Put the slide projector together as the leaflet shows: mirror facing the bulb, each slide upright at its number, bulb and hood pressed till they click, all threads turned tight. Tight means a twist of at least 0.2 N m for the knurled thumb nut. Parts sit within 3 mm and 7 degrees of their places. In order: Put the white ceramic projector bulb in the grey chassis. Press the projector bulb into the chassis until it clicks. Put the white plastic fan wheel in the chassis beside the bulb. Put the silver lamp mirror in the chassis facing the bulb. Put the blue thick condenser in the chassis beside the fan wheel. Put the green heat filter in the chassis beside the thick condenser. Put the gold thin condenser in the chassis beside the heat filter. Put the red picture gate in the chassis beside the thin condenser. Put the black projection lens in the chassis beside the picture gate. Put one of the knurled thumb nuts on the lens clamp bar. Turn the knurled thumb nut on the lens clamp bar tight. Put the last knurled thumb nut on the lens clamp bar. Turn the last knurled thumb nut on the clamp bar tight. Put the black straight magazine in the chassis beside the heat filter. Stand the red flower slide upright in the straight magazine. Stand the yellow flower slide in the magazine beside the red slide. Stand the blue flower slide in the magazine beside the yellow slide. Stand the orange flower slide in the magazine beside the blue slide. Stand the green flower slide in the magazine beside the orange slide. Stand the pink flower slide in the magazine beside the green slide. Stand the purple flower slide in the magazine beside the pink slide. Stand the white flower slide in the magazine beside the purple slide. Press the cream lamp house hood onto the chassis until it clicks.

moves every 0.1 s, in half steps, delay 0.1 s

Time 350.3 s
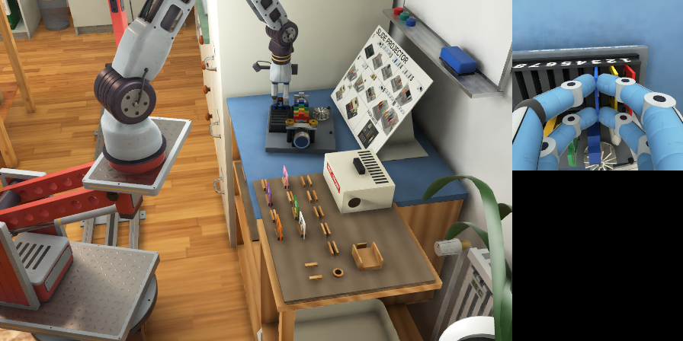C538 R516711617500600506507494600000t519492646i518506647m482507647r482492646e466577577

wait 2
Rt500503498i500496498m500496498r500504498
Rt500501500i500499500m500499500r500501500
Rt500499500i500501500m500501500r500499500
hold
Rt500499500i500501500m500501500r500499500
Rt500499500m500501500r500499500
Rt500496500i500504500m500505500r500496500
Rt500495500i500507500m500506500r500495500
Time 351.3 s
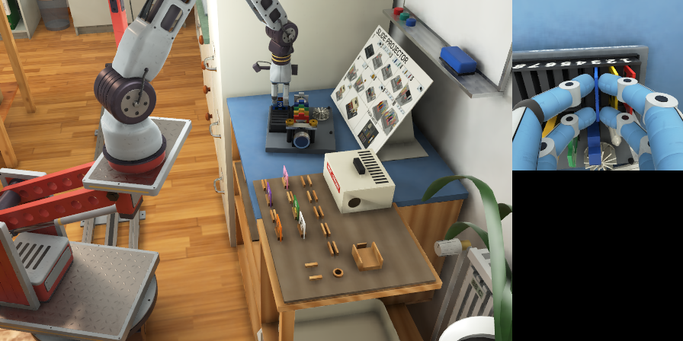C538 R516711617500600506507494600003t519490646i518509647m482509647r482490647e466577577

Rt500497500
Ri500504500m500504500
Ri500504500m500504500
Rt500499500
R500498500
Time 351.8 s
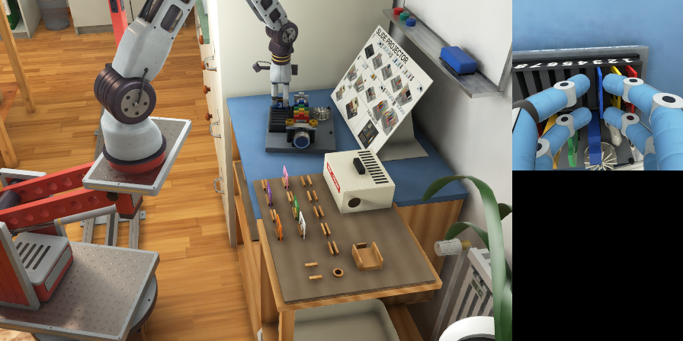C538 R516711617500600506507494600012t519486646i518513646m482514646r482485647e466577577

R500498498i500504501m500503501
R499498496m500503501
R499494496
R499482496i500501500m500501500
R500462498i500499500m500499500
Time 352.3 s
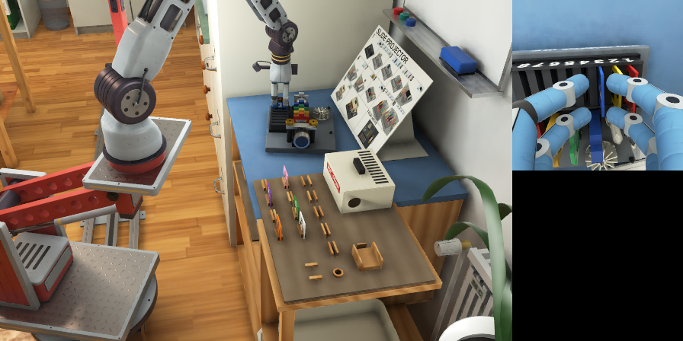C538 R516710617500600506507494600016t519485646i518517647m482517647r482485647e465576576

R501444494500502500500i500498500m500498500
R499430482500504500500
R499436454498512500500
R497462412498524500500
R498490379498534500500
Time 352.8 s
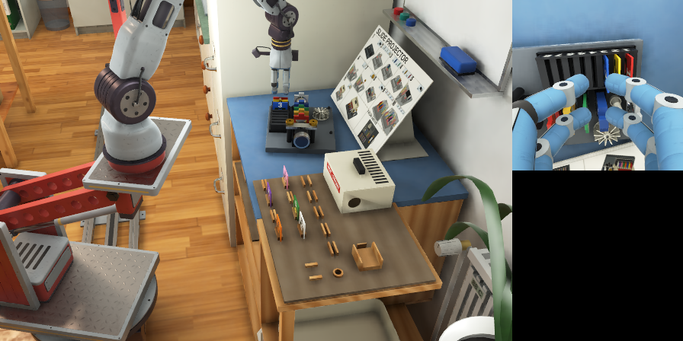C538 R516694609501600506514494599015t519485646i518515647m482515647r482485647e456567566

R496504365498538500500
R495508363498538502500
R495510361498538502500
R495512361496538501500
R495510361496538501500
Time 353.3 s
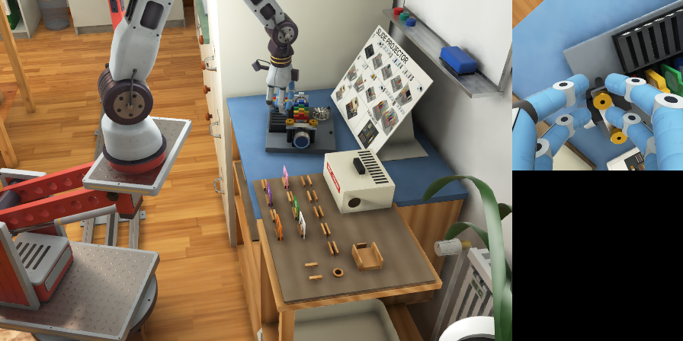C538 R514695576502600505544495590015t519485646i518515647m482515647r482485647e454562552

R495510363496538501500
R495510363496538501500
R497510363496538501500
R497510361496538503500
R497512361496538503500
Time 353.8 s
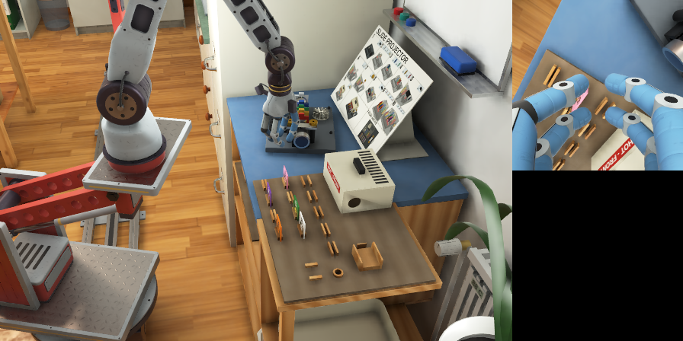C538 R513698539502600503573497569015t519485646i518515647m482515647r482485647e453561537

R497510361496538503500
R497510361496538501500
R497512361498538500500
R497510363498536502500
R496510369496536503500
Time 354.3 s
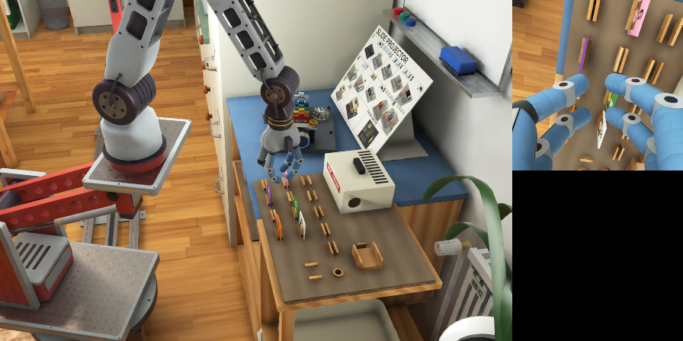C538 R511701502501600501592498539015t519485646i518515647m482515647r482485647e456563521

R497516391496530503500
R500526431498518500500
R501528467498508500500
hold
R502504498
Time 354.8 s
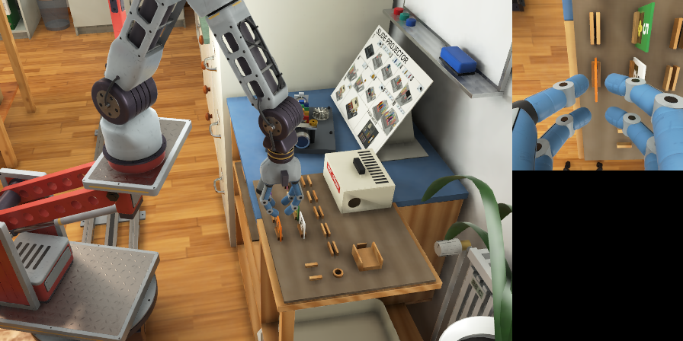C538 R510706479500600500598500518015t519485646i518515647m482515647r482485647e460569508

hold
hold
R500516500
R498530498
R498536498
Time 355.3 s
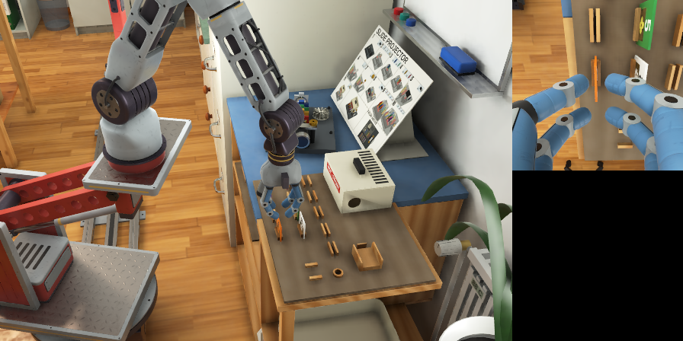C538 R510708478500600500598500518015t519485646i518515647m482515647r482485647e462570507

R498534500
R500530500
R500524500
R500512500
R498504500
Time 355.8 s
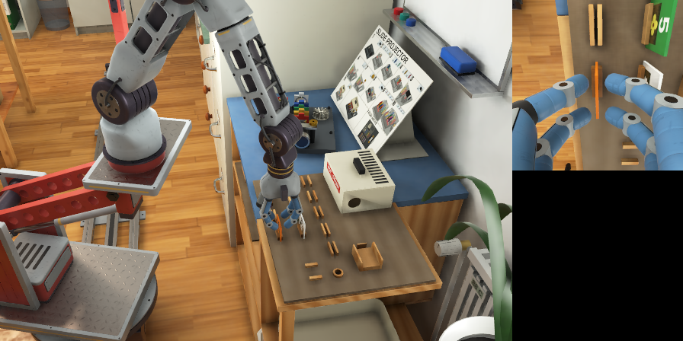C538 R510716478500600500598500518015t519485646i518515647m482515647r482485647e466574504

hold
hold
Rt500501500i500498500m500498500r500502500
Rt500504500i500495500m500494500r500505500
Rt500504500i500495500
Rt500504500i500495500m500494500r500505500
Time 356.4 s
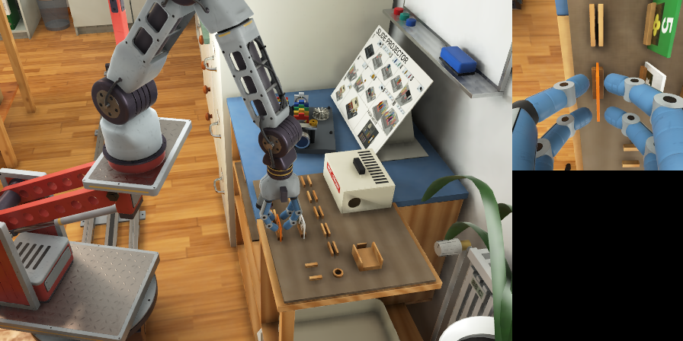C538 R510716478500600500598500518012t519486646i518513647m482513647r482487647e466574504

Rt500504500i500495500m500494500r500505500
Rt500504500i500495500m500494500r500505500
Rt500504501i500495500m500499500r500501500
Rt500501499i500497498m500496498r500504498
Rt500504498i500492496m500491496r500509496
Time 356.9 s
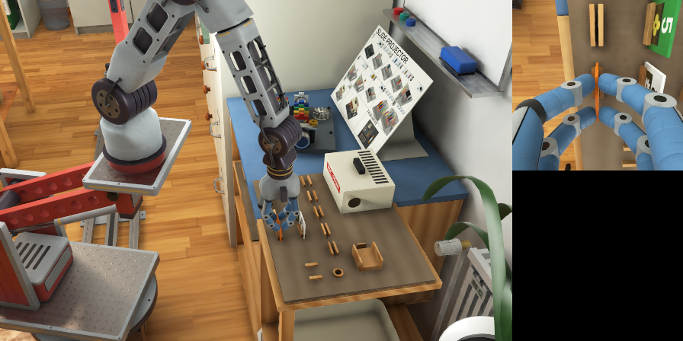C538 R510716478500600500598500518000t519491647i518508648m482508648r482491648e466574504

Rt500505497i500491495m500489495r500511495
hold
R500496500r500510496
R500478500i500492497
R500454502
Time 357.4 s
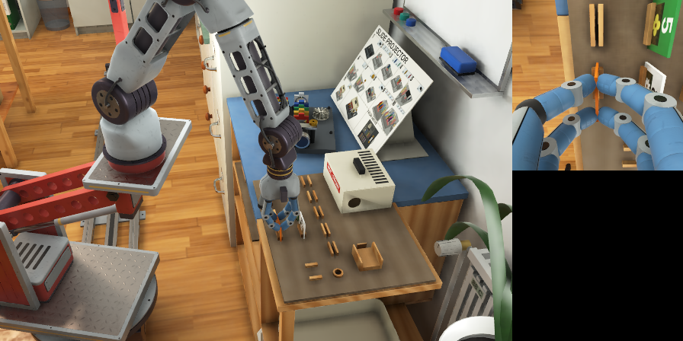C538 R510716478500600500598500518000t519492646i518507646m482507647r482492647e465573505

R502434510500498500500
R502426524500494500500
R503438560500484500500
R505454598500472500500
R505470623500464500500
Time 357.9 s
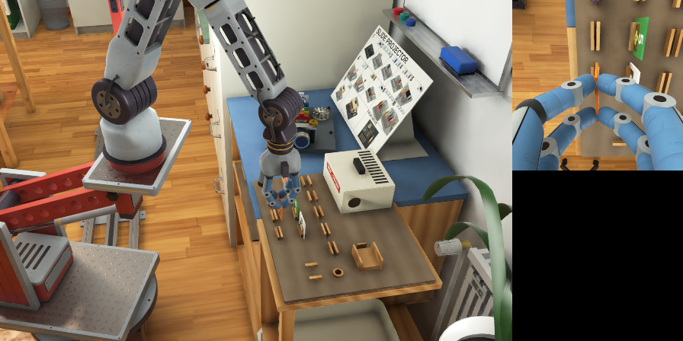C538 R510700485500600499597500523000t519492646i518507647m482507647r482492647e456565513

R504478631502462500500
R506484635502462502500
R505484637502462502500
R505484637502462500500
R504484635502462500500
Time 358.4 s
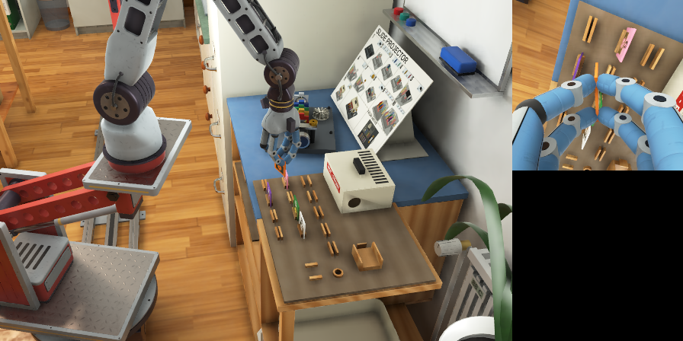C538 R512694519500600499583501555000t519492646i518507647m482507647r482492647e450560530

R506484635502462500500
R507484637502460500500
R507484637502460502500
R507484637502462502500
R507484637502462500500
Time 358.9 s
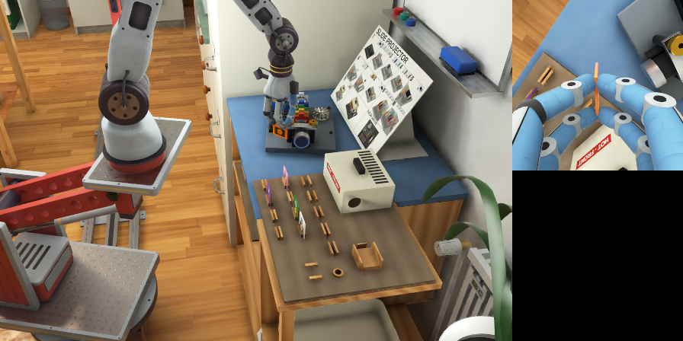C538 R513689556500600499558501581000t519492646i518507647m482507647r482492647e448559544

R505484637502462500500
R507484637502462500500
R507484637502462500500
R506488635502462500500
R505498625502464502500
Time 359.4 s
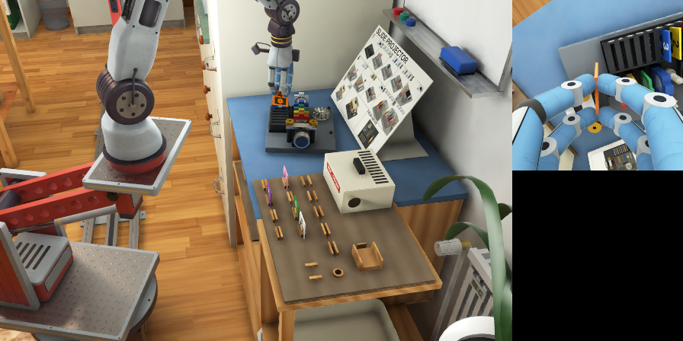C538 R515685592501600499527501596000t519492646i518507647m482507647r482492647e450562558

R504528592502472502500
R503558558502484500500
R502572526502492500500
R501566508
R500548500
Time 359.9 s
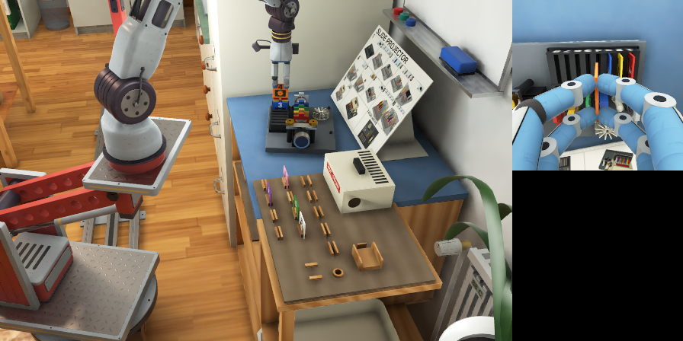C538 R516694614500600499505501600000t519492646i518507647m482507647r482492647e458570572

R500532498
R500522498
R500514500
R500506500
hold
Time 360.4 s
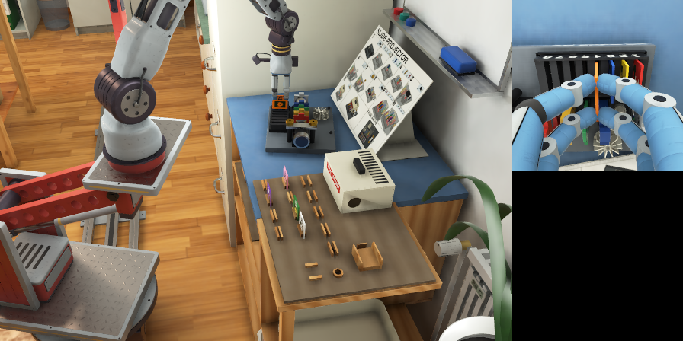C538 R516703614500600500505500600000t519492646i518507647m482507647r482492647e462573574

hold
hold
R498502500499502494500
R494504501498502484500
R492504503497502480500
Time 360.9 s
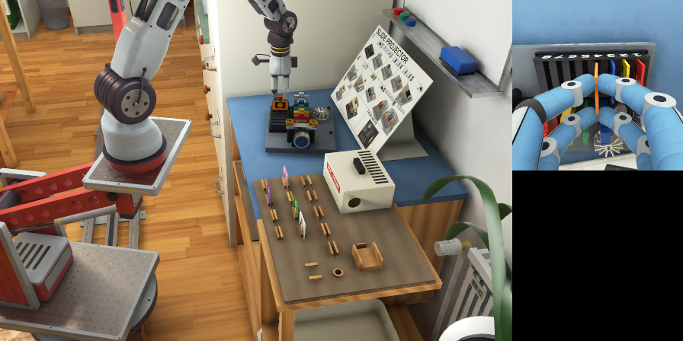C538 R516704613503600499506500600000t519492646i518507647m482507647r482492647e462573574

R492504501497500482500
R494508501500500488500
R496508501501500494500
R498508500
R496504501
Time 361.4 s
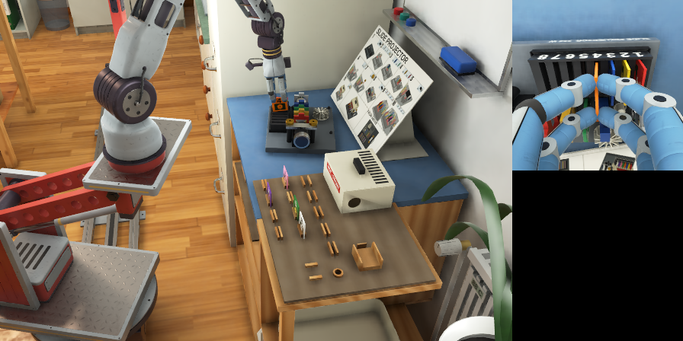C538 R514705614515599499506500600000t519492646i518507647m482507647r482492647e458571576

R496502501
R498502500500500502500
R504504499499500508500
R508504499500500516500
R512506498501500520500
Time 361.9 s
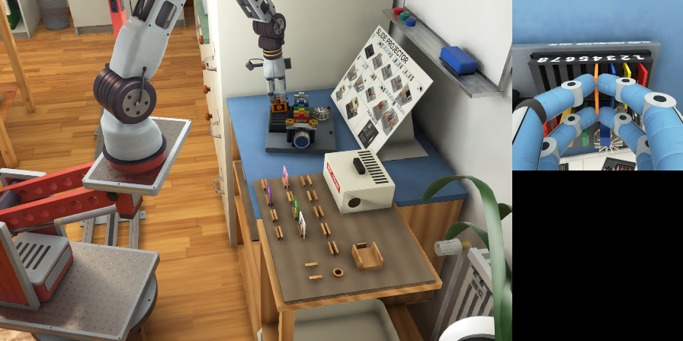C538 R515706614509600498506501600000t519492646i518507647m482507647r482492647e460573576

R510506500500500516500
R506510501501500508500t500506497i500493497m500491496r500509496
R504510497503500504500
R501510496504500501500
R502508498506500499500
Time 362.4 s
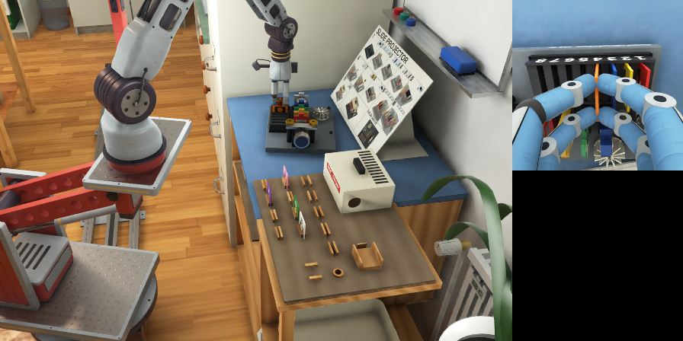C538 R516709613501600501506499600000t519492646i518507647m482507647r482492647e465575576

R500510498506500499500
R500510498
R500510498
hold
hold
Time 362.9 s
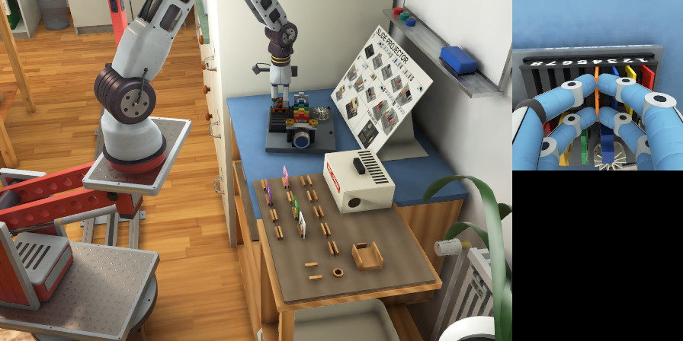C538 R516711613501600503506497600000t519492646i518507647m482507647r482492647e465576576

R500500500
hold
Rt500504498i500494497m500493497r500507497
Rt500502499i500498499m500497499r500503499
Rt500499500i500501500m500501500r500499500
hold
Rt500499500i500501500m500501500r500499500
Rt500499500i500501500r500499500
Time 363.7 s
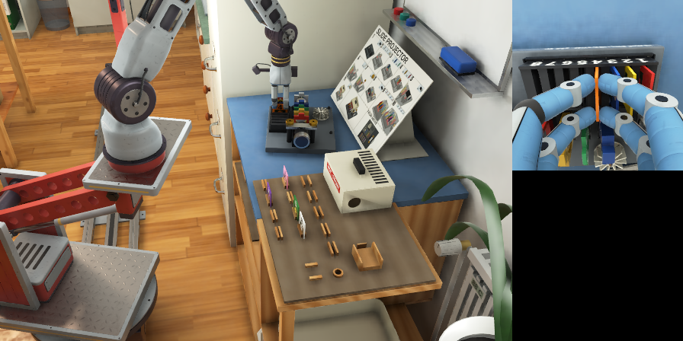C538 R516711613501600503506497600002t519491646i518508647m482508647r482491647e466576576

Rt500497500i500503500m500503500r500497500
Rt500495500i500508500m500508500r500494500
Ri500509500m500509499r500495500
Ri500508500m500509499
Ri500507501
Ri500507501
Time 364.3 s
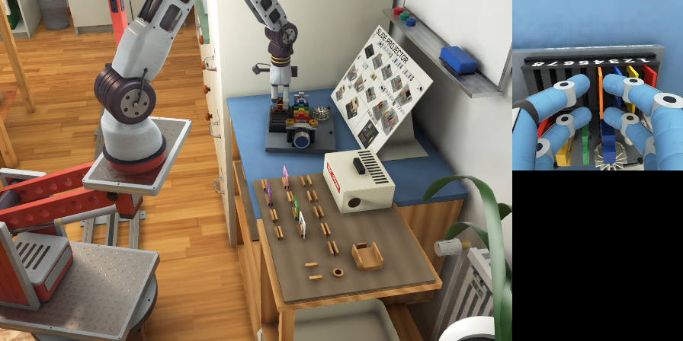C538 R516711613501600503506497600012t519485646i518513645m482513645r482485647e466576576

Rm500506501
R500500500i500506502m500506502
R500500498i500506502
R500496498i500506503m500505503
R500490498m500504502
R500474498i500504502m500502502
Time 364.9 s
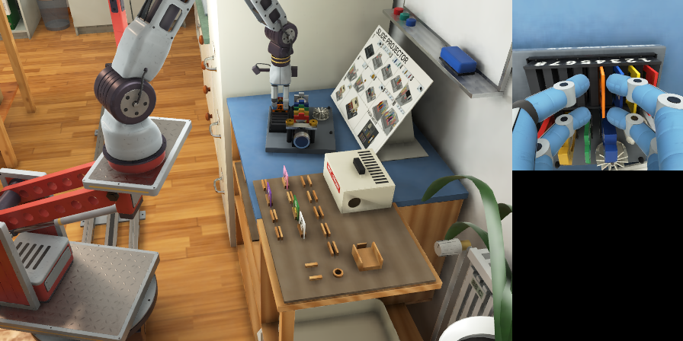C538 R516710612501600503506497600016t519485646i518517646m482517646r482485647e465575575

R502456498i500500501m500498500
R501438494500502500500i500496499m500496499
R501430482500506500500i500495498m500496499
R504446445500518500500
R506472406498532500500
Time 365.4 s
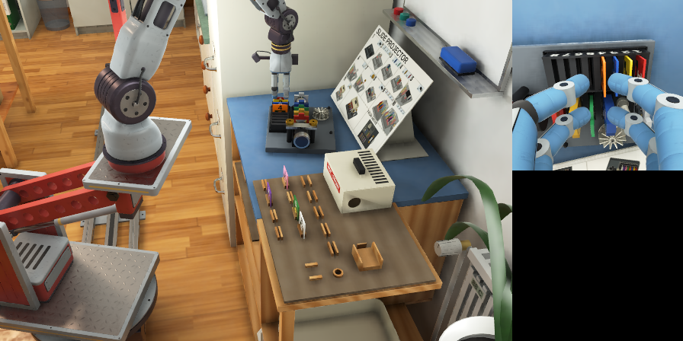C538 R516697610501600503508497600016t519485646i518517647m482517647r482485647e459569570

R506494380498540500500i500499500m500499500
R507504372498542500500
R508510367498544502500
R508512369498544502500
R508514367498544500500
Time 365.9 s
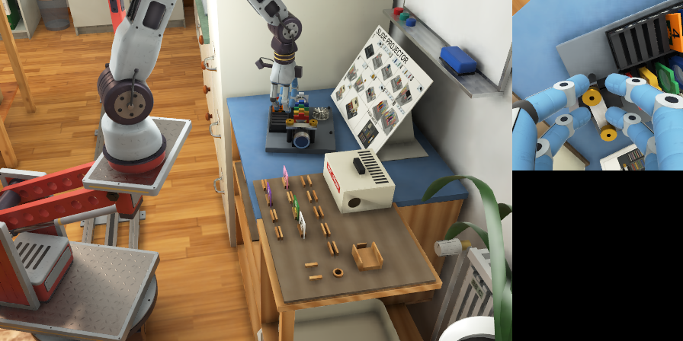C538 R518695579502600502542497591014t519485646i518515646m482515647r482485647e456564554

R508514367498544500500
R508512367498544500500
R506512370498544502500
R508512369498544502500
R510512367496544501500
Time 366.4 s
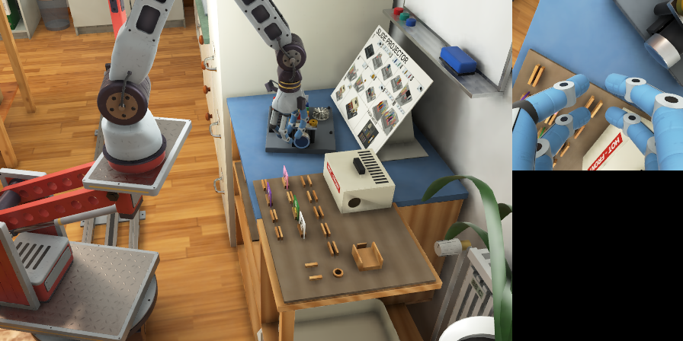C538 R519698544501600502575498566014t519485646i518515646m482515647r482485647e458563540

R510512367496544501500
R508512369498544500500
R507514373498542502500
R509514385498538502500
R506522420498526500500
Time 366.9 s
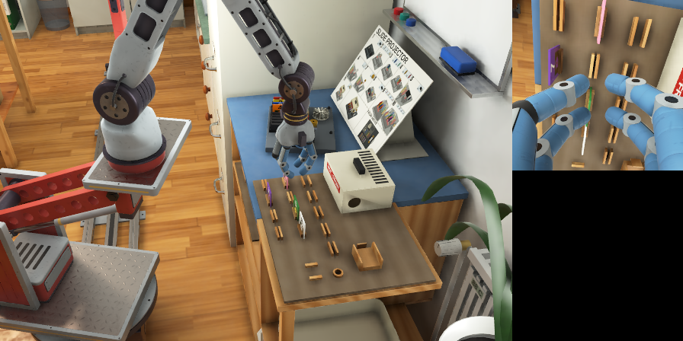C538 R521701509500600501595500530014t519485646i518515646m482515647r482485647e462566524

R504528457498514500500
R502522484498506500500
hold
R500500500
hold
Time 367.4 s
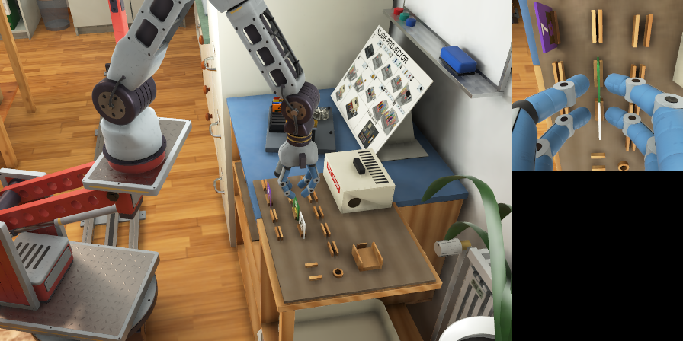C538 R521706497500600500599500517014t519485646i518515646m482515647r482485647e466570517

R500502500
R500514500
R502528500
R502534500500502500500
R502532500
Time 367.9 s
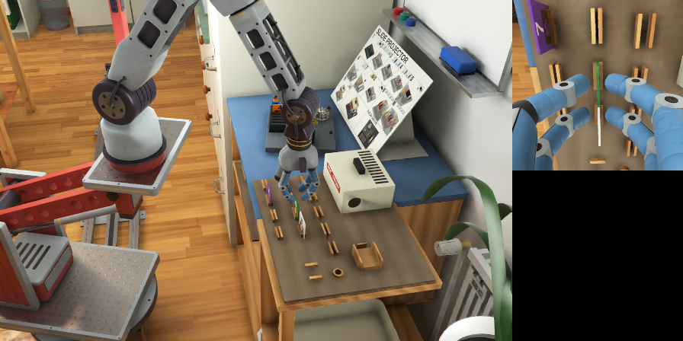C538 R522710497500600500599500517014t519485646i518515646m482515647r482485647e468571517

R500530500
R500524500
R500514500
hold
R500500500
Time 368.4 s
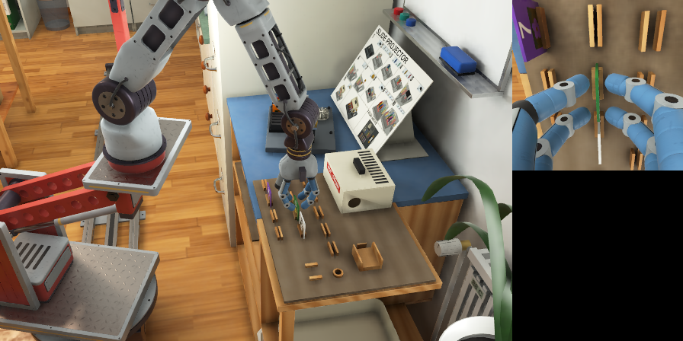C538 R522716497500600500599500517014t519485646i518515646m482515647r482485647e473575515

hold
Ri500499500m500498500r500503499
Rt500504500i500495500m500495500r500506499
Rm500495500
Rt500504500i500495500m500495500r500505500
Rt500504500i500495500m500494500r500504500
Rt500504500i500495500m500494500r500504500
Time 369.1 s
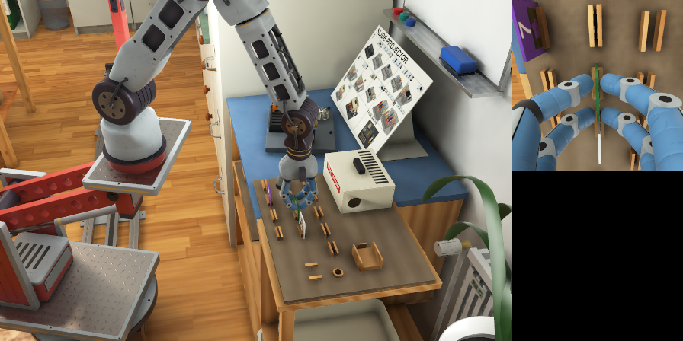C538 R522716497500600500599500517005t519490646i518510647m482510647r482491646e473575515

Rt500504501i500495500r500505500
Rt500501500i500497499m500496499r500503499
Rt500504497i500493496m500491495r500508496
Rt500505496i500491495m500490494r500509495
Rt500505497i500492496m500491495
Ri500493497m500492496
